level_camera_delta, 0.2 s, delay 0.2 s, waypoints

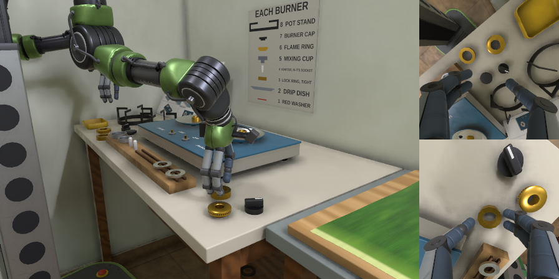R 17 279 643, 0 100 0, -41 0 -91, 49, tips 0 -34 146, 12 33 147, -12 32 147. L -386 163 1230, 0 100 0, 14 0 99, 58, tips 0 38 145, 12 -37 146, -12 -37 146. Base. Camera 1131, -1 27 96, 100 3 0

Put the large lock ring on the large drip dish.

R499513500500500500490t500504500i500496500m500496500 L479548444500490500501t500500501i500500500m500500501 B500500500
